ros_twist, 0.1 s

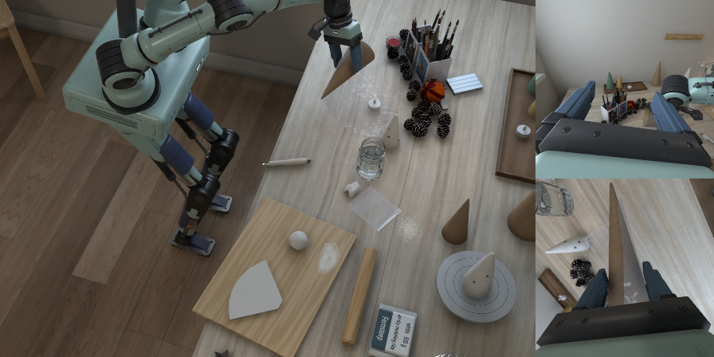R 469 105 134, 30 -22 -93, -85 38 -36, 58. L 341 302 386, 97 -21 -8, -22 -96 -16, 94. Camera 676 -1213 1435, -19 55 -81, 95 30 -2

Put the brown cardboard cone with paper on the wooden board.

right_twist: {linear: {x: -0.026, y: -0.078, z: 0.205}, angular: {x: -0.13, y: -0.29, z: 0.24}}
right_gripper: {position: 0.055}
left_twist: {linear: {x: 0.000, y: 0.000, z: 0.000}, angular: {x: 0.00, y: 0.00, z: 0.00}}
left_gripper: {position: 0.094}
